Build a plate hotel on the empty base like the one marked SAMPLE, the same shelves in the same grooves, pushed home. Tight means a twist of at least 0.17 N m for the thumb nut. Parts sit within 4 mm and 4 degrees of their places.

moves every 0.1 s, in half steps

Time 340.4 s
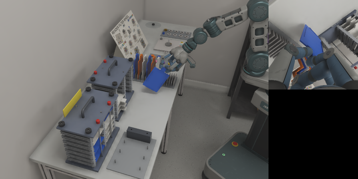C538 R547693547437578502423437514023t500485657i492500642m500526658r523500599e647601536

R477532432457564521500
R483538436458562525500
R489546441457558527500
R493552444458554529500
R499554452459550531500
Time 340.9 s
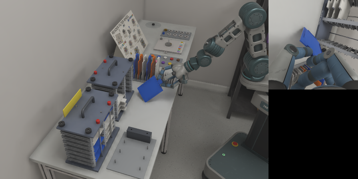C538 R543704531423563512462441571022t500485657i492500642m500526658r523500599e635603522

R502554455461546530500
R506556458463540529500
R505556461463538529500
R504554463461536530500
R499554463462534532500
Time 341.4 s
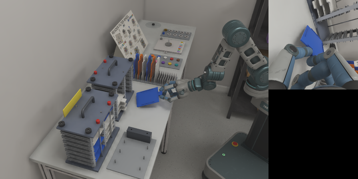C538 R543717522415548520502464593022t500484658i492500642m500526658r523500599e614616502

R494552467460532533500
R489546474462530532500
R474532492467524525500
R465518505477516517500
R472508510489508509500
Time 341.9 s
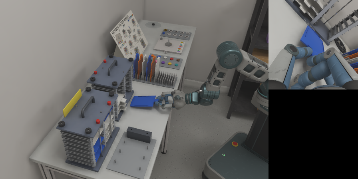C538 R537726518410533527529500596022t500484658i493500642m500526658r523500599e607635490

hold
hold
hold
hold
hold
R498496501503502501500
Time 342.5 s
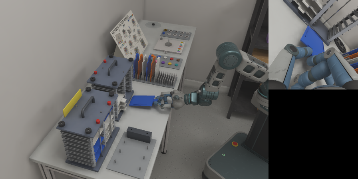C538 R537726518410532528530500596022t500484658i493500642m500525658r523500599e607636490

R496492502505504502500
R497490499506506504500
R498490501506506504500
R498492501506504504500
R496490502506504504500
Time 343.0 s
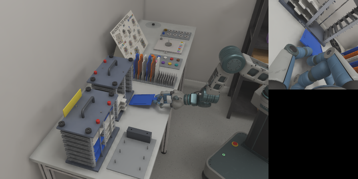C538 R536724518410528533533496594022t500484658i493500643m500526658r523500599e609638485

R498490501506506504500
R497490499506506504500
hold
R500498500
hold
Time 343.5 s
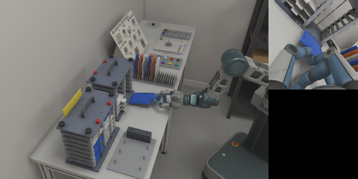C538 R535723518410525537536494593022t500484658i494500643m500526658r523500599e611640481

hold
Ri493500493
R500500500501500502500i489500489
Ri490500490
R500500500
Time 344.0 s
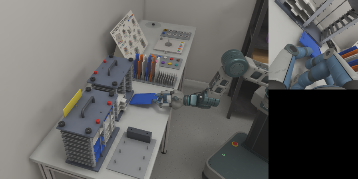C538 R535722518410525537536494593022t500484658i488500637m500525658r523500598e612641481

hold
Ri495500496
hold
hold
hold
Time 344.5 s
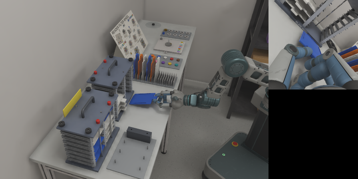C538 R535722518410525537536494593022t500484658i487500636m500525658r522500598e612641481

R515498495494496492500
R531498491487494486500
R544498490485494485500
R550504485487494486500
R554512483492496491500
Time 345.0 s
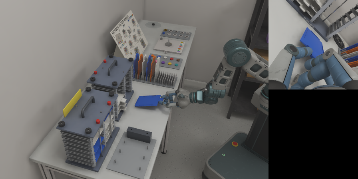C538 R544723515412537530532499595022t500484658i487500636m500525658r522500598e613630485

R556518484
R559522481
R560522482
R558522483
R552522484e524530474
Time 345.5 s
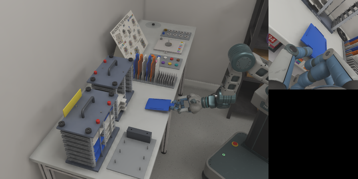C538 R561729510412539529531500595022t500484658i487500636m500525658r522500598e617634481

R536520488
R520520496
R508520499
R502518499
R502512499
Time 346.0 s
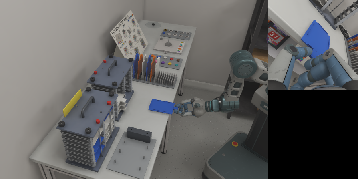C538 R565734509412538529531500595022t500484658i487500636m500525657r522500598e620640479

R500504500
R500502500
hold
hold
hold
Rt500490498m500504500
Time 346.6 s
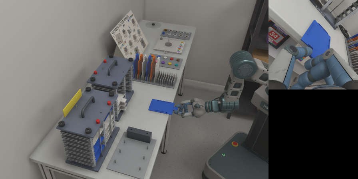C538 R565734509412538529531500595022t500484658i487500636m500525657r522500598e620641478

Rm500506500
R500500500497500499500t500490497m500508500
Rt500487499m500505500
R500500500500500500500t500491501m500500501
Rt500495502m500497500
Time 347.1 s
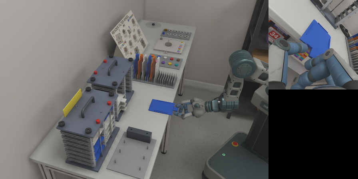C538 R565735509413539529531501595043t500469655i487500636m500531657r522500598e619640479

hold
Rt500501501
hold
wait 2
R498500501500496500500
R498500501500494500500
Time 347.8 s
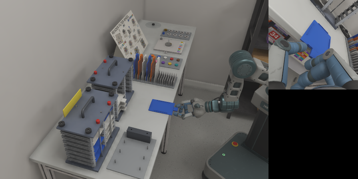C538 R565734508412539528530500595042t500467657i487500636m500529657r522500598e619640479

hold
hold
hold
Rt500509503m500493501
Rt500513500m500486494
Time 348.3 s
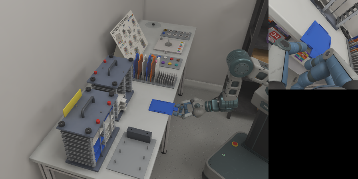C538 R564735509412539526529500596042t500467658i487500636m500528657r522500598e617640481

Rt500515498m500485494
Rt500519494m500485493
Rt500519493m500485492
Rt500519493
Rt500516493m500482490
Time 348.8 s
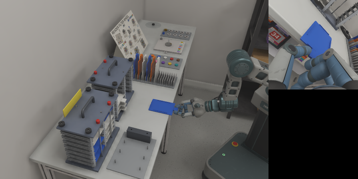C538 R564735509412539526529500596022t500481659i487500636m500522656r522500598e617641481

Rt500514494
hold
hold
Ri506500507m500480490
hold
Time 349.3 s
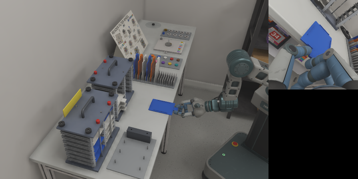C538 R564735509412539526529500596022t500481659i490500639m500523656r523500598e617640481

Ri506500507
Ri503500505
Ri505500506
Ri506500507
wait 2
Ri504500504
Ri507500506
Ri510500508
Ri512500509
R500494500i514500510
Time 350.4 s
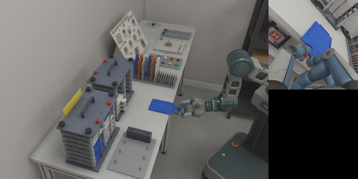C538 R564734509412539526529500596022t500481659i492500642m500523656r523500599e617640481

R500468500
R497442499
R487438499502500504500
R469450503501502508500
R444482518499504512500
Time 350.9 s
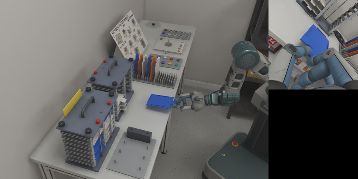C538 R560722509411536527530501596022t500481659i492500642m500523656r523500599e620630480

R424512531495504513500
R415528535500504511500
R415526531508502509500
R429514522510500507500
R441506519
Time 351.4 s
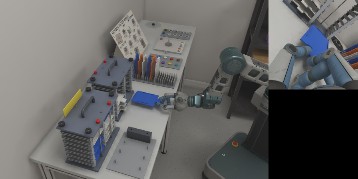C538 R539727517409528531532500595022t500481659i492500642m500523656r523500599e611640486

R466502513
R488500503500498500500
hold
hold
hold
